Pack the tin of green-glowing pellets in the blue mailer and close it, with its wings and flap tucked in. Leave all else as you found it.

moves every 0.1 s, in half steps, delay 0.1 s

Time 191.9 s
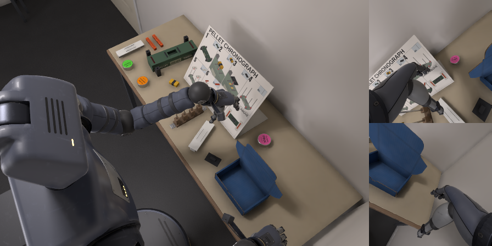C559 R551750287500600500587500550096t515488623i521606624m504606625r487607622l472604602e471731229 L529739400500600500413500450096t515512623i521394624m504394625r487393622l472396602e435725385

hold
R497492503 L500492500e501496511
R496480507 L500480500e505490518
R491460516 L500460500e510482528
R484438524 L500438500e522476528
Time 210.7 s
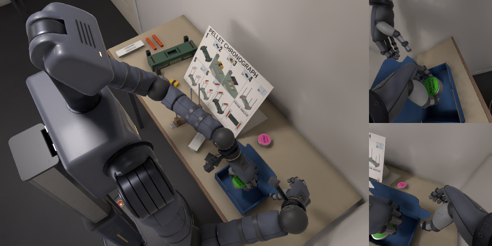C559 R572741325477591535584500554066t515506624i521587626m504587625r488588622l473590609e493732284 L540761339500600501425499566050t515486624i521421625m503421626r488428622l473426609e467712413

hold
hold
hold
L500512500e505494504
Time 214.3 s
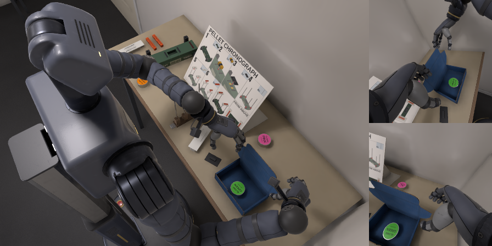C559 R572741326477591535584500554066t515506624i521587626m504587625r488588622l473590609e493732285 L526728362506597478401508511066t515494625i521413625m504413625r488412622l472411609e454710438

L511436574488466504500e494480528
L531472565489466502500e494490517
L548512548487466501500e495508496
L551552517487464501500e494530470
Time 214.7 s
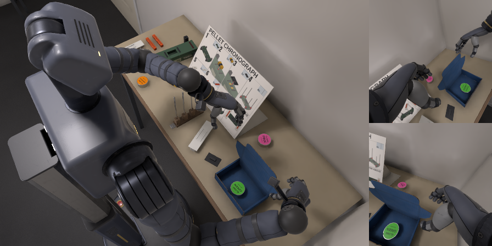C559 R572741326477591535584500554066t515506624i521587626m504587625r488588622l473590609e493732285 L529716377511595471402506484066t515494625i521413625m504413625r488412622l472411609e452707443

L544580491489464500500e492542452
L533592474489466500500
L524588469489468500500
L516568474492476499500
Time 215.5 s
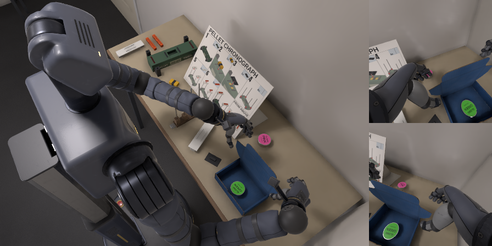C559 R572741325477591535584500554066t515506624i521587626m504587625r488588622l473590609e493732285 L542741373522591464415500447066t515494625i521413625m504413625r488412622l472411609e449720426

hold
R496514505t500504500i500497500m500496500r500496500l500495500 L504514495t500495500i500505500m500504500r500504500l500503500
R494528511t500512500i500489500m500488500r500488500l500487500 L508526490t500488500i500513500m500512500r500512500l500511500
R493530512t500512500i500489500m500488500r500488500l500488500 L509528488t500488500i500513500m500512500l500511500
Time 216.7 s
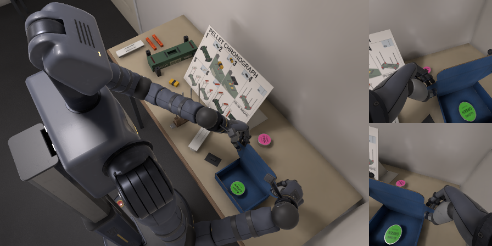C559 R570749329476590537589505545011t515534625i521560626m504560626r488560622l473562609e488733285 L544749370523590462421495439012t515467625i521441625m504440626r488440622l472437610e449722421

R499500497500532517500t500501500m500499500e493502502 L496500500486468508500t501490497i500505499m500503499
R495498496500532517500i500501500e494498487 L494500500485468507500t500498500i500501500m500501500
R495498496501532515500 L494500498485468505500i500499500
R495500496501532515500r500499499e493500495 L494500498485468505500m500499500r500501499e504502482
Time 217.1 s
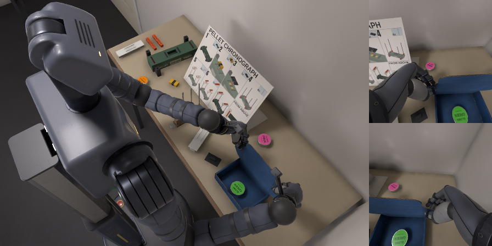C559 R571749329475587543596516523007t515535625i521557626m504557625r488559622l472560609e487733286 L544749370528587459438483424004t515463624i521445625m504444625r487441622l472440610e449724414

R494500498503532516500t500501500r500498499e494500487 L494500498485468505500e512496496
R494500498501532515500 L495500496487468506500e516492497
R492500497501532513500t501502500r500497499e490502498 L496498494488466504500r500502499e517492494
R492500499502534511500t501503499e491500490 L496498494488466504500t501498499e517492494
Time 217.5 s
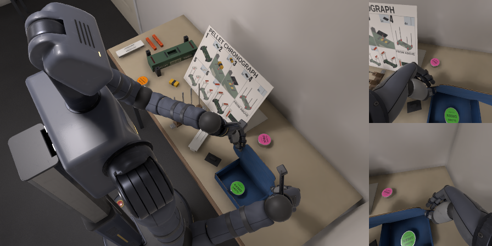C559 R570748328477583550596527500008t514534625i521558625m504557626r487560622l472560609e486733285 L543749370535583457458473413007t514465625i521443625m504443625r487441622l472440610e451724411

R492498497500534511500t501503499e493498485 L494500493490466505500r500503499e515492493
R491500497502534511500t501503499r500497499e493498489 L494498493490466503500e515492493
R492500499502534511500e491502501 L495498492489466502500t501498500r501503499e515492493
R489500500503534510500t501503499r501497499e489502502 L495500492489468502500r501503499e516492491
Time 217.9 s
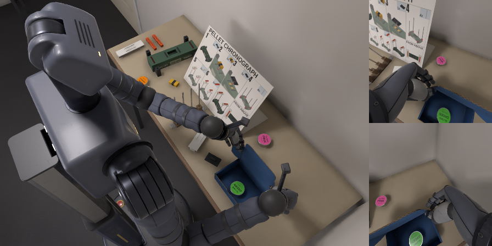C559 R568748328483581556591535477007t514535625i521558625m504557626r487559622l472560609e484733283 L543748369543581461482465408007t514465624i521443625m504443625r487441622l472440610e454722410

R489498502504532508500r501497499e489500496 L495500490491468501500t501498500r501504499e517490489
R487500501505532508500t501503499e489498490 L495500490492468499500e517490489
R489500502505532508500e492500493 L496500488492468499500e517490489
R489500502504532508500e490502503 L498500489492468499500t500500499e519490490
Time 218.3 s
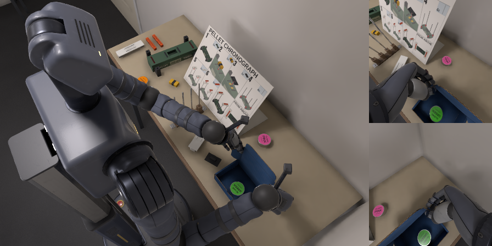C559 R566748328492579561580542457005t515537624i521558625m504557626r488558621l472560609e481733282 L542748367552578466504458409005t515463625i521443625m504443625r488442621l472440610e458721408

R490500505504528506500e492502505 L500500489494472500500r500502500e519488490
R494500504503516503500e495500502 L500500494496484500500t500501500e511492493
Rt500501500r500498500
Rm500499499
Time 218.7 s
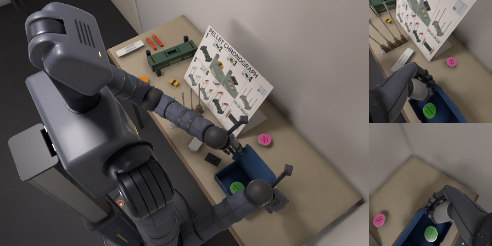C559 R565748329501577564569546444005t515538624i521558625m504558626r488557621l472560609e479734282 L542748366558577473521454414006t515463624i521443625m504442625r488443622l472440610e461718406

Rt500500501 L500500500500500500500r500501499
Lr499500499
R500500500500496500500t500493501i500506500m500506500r500506500l500506500 L500498500500504500500t500506500i500494500m500494500r500497499l500494500
R505500498497484497500t500484500i500514500m500516500r500512500l500512500 L499498504504516500500t500515500i500485500m501488500r499484500l500486500e509488529
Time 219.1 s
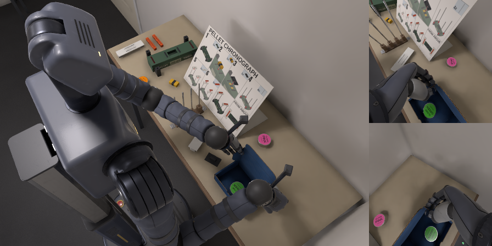C559 R565748329501577564569546444006t515537625i521558625m504558625r488557622l472560609e479733282 L542748366558577473521454414007t515464624i521443625m504442625r488443621l472440610e461718406

R508500495496472494500t500481500i500518500m500520500r500519500l498517500 L499500508506526500500t500518500i500482500m501481499r499479500l500486500e515478552
R510500495496468494500t500486499m500513500r501516499l500512500 L501500513508530501500m500485500r500481499l501489500e517472558
R511498498496470492500r500512499l501508500 L502500511508530501500m499492500r501490500l500493499e514472550
R511498500496470492500r500503500l501503500 L503498510508530501500m499499500r501499500e506478541
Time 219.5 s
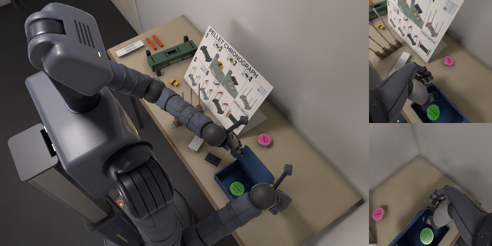C559 R566748328493578562579543455041t515519625i521575626m504577625r488575621l471576609e482732277 L542748367553578468507458410041t515481624i521425625m505424625r487423621l472425610e463715415

R509498499496470492500t500499500 L504498508508530501500r500502501e503484533
R507494498496470492500 L502494507508530501500l500499500
R507488498498468493500 L502488507509532499500
R505474498497466490500 L502474507509534499500r500501500
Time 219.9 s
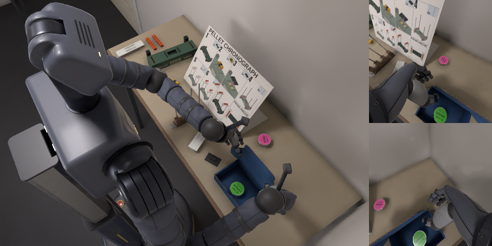C559 R568748328484581557589537473045t515517624i521577625m504577625r488578621l472579609e487730272 L542748368545581462487463408045t515483624i521424625m504423625r487422621l472421609e465711422

R505464498497464490500 L500466504509536499500
R507470498497464490500 L500470506509536499500e506470536
R511480498497464490500 L502480511510536497500e503470537
R523492500498464489500 L509490522511536498500e498472540
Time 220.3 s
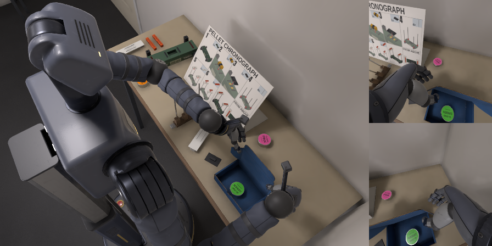C559 R569742327475583550595530497045t515517624i521577625m504577625r488578621l472579609e493725266 L542742369535583457463470412045t515483624i521424625m504423625r487422622l472420609e465706429

R533498502499464487500 L514498531512534496500e494476538
R540502502499466485500 L518502537513534494500e492476540
R540504502501466485500 L519504535513534494500e492476538
R526506503501466485500 L515506523513534494500e493480530
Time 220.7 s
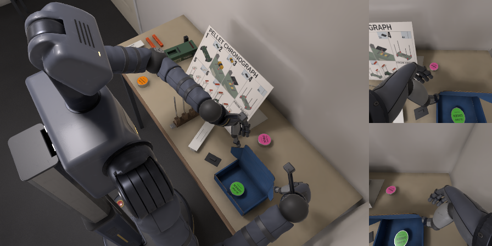C559 R575741327471587541595521522045t515517624i521577625m504577625r488578621l472579609e500721263 L544741375526586457440479423045t515483624i521424625m504423625r487423622l472420609e464700438

R513510505501466485500 L511510510512534492500e492488521
R506518507504466484500 L508518503512534492500e488500510
R499526508503466486500 L507524498512534492500
R493532512505468487500 L510532491510532491500
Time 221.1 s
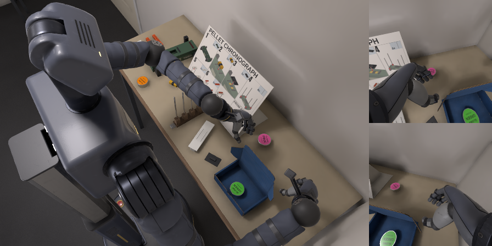C559 R579744328471589535588511546045t515517624i521577625m504577625r488578621l472579609e505719262 L547744378519589459422489439045t515483624i521424625m504423625r487423622l472420609e463697442

R493530512504472489500 L509532488507528492500
R497520509502484494500 L505518493504516495500
L501506498
hold
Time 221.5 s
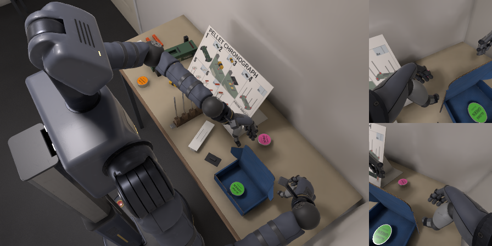C559 R578750330471590531578504563045t515517624i521577625m504577625r488578621l472579609e505719263 L548750376516591461411497455045t515483624i521424625m504423625r487423622l472420609e462698443

hold
hold
R487500500498488495500 L493500489504512500500
R475502499497476490500 L489500479509524499500
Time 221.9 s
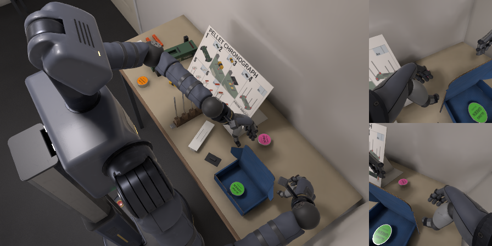C559 R578750330471590531578503563045t515517624i521577625m504577625r488578621l472579609e505719263 L548750376517591461411497455045t515483624i521424625m504423625r487423622l472420609e462698442

R468502501499470491500 L487500472509528499500
R465500502500470494500 L488500470505530498500
R467500507499470497500 L493500467503530499500e515482501
R468502512500470500500 L497502469500530500500e520478499
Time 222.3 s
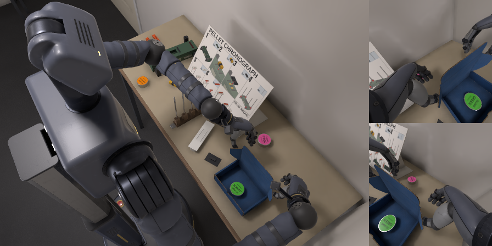C559 R572750330471593524564500577045t515517624i521577625m504577625r488578621l472579609e504718260 L545750371510593464404500473045t515483624i521424625m504423625r487423622l472420609e463696443

R471502515502472501500 L501500468500528500500
R475502514503476499500 L502502471501524498500
R477502511503480499500 L500502472500520496500
R475504504504484500500t503501500 L492504476500514496500t503499500
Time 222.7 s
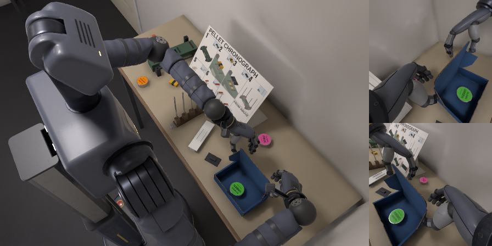C559 R566751332468593518547499588046t513516624i521577625m504577625r488578621l472579609e506717260 L545751365503593463400501493046t513484624i521424625m504423625r487423622l472420609e467692442

R474508495505488498500 L484508479500510496500t504499500
R474512490505492498500t504503500 L480512480498510493500
R471518485506492496500t504503500 L475518480501508492500t505498500
R469522484507492492500 L472522479503508491500t505497500
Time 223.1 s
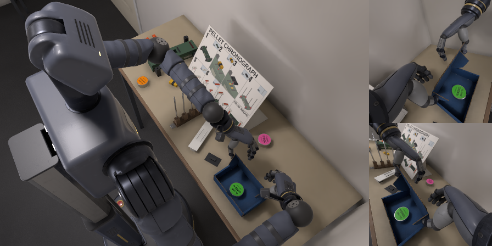C559 R561752331467593518538495592047t513515624i521577625m504577625r488578621l472579609e503718259 L542752360503593463400505504047t513485624i521424625m504423625r487423622l472420609e467693441

R469526484508492490500t504504500 L473526480506508489500
R473528486505494491500 L477528483507506492500t505496500e491522490
R484520492502496494500 L485518488506502496500
L495506496
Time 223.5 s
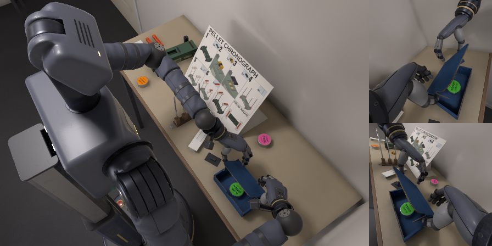C559 R555757328472594520532489594046t515516624i521577625m504577625r488578621l472579609e496719256 L537757357507594466401511510046t515485624i521424625m504423625r487423622l472420609e464698440

Rt503503500 Lt503496501
Lt503496501
hold
R498504499499502497500 L499504497t502496500
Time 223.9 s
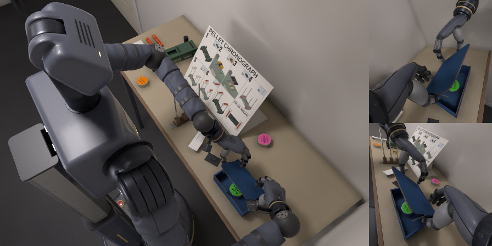C559 R555758328473594520531489595046t516516624i521577625m504577625r488578621l472579609e495719255 L536758356507594467401511510046t516484625i521424625m504423625r487423622l472420609e464699440

R491516495501500492500 L492516493506500496500
R485526490505498487500t502503500 L485528490512502492500
R481530487513498483500 L481532489513502483500
R484526486518496481500 L480528490511502476500t500498499
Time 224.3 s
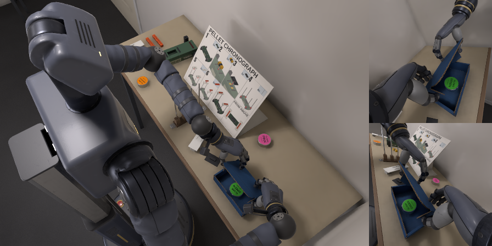C559 R553761327478595521529486595045t517517624i521577625m504577625r488578621l472579609e491720255 L535761355510595471402514512044t517482625i521423625m504423625r487423622l472420609e462702438

R488524487513496481500t500502500 L483524494510504478500
R491518490506494485500 L489518496512508490500t499499499
R496512494492490488500t499501500i500498500 L496512499514512507500
R499506497479486492500i500497500 L501508498516516519500i500503500e558446500
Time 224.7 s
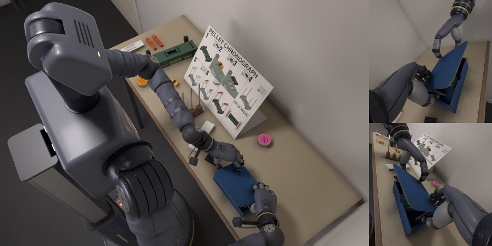C559 R551766325489595530523473593045t516518624i521578626m504577625r488578621l472579609e483721254 L532766354522595478405526517044t516482624i521421625m504423625r487423622l472420609e457709436

R500504500472484494500 L503506499517518523500t500499500e566436495
R499504502472484496500t500501500 L501502496515514523500t500499500i500503500
R499504504471484498500t500499500 L496496492t500499500i500504500
R497506503468484499500 L494486483499496504500
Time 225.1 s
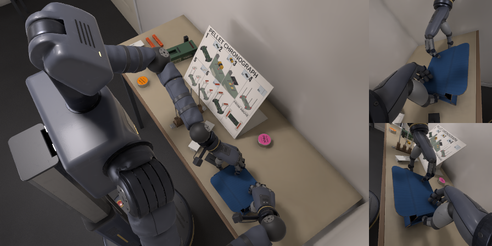C559 R551767324492599512511489599044t516518624i521577626m504577625r488578621l472579609e489719252 L532767354506599488405509530045t515482624i521422625m504423625r487423622l472420609e469697435

R495506502468488499500 L492476469491484497500i500501500
R498500506471490498500i500498499 L494472459485478490500t500501500i500498500
R505484521470492500500 L494480457483476487500
R511472538470496500500 L496490458486478486500
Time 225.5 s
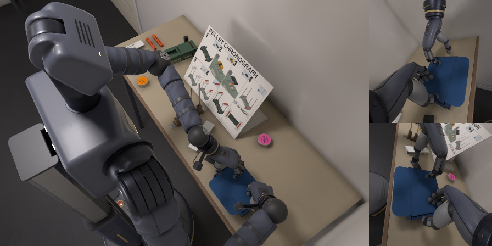C559 R550768324493599489502512599044t515517624i521576625m504577625r488578621l472579609e498717253 L530763347508598483403512521043t515482624i521425625m504423625r487423622l472420609e467701432

R520476556470496500500i500501500 L496498458488478487500e479546460
R520490572470494502500i500502501 L497500456488478487500
R523498587471494502500 L497504456488480487500
R521502587477494500500 L496504460492484488500t500501500
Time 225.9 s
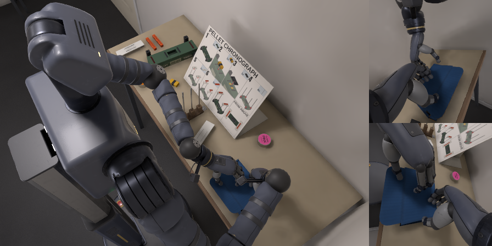C559 R554764334493594466498534594044t515517624i521576625m504577625r488578621l472579609e512718267 L530761338521595476403523503044t515483624i521423625m504423625r487423622l472420609e462711424

R512500554487496500500 L498502478496490494500
hold
R501500498
hold
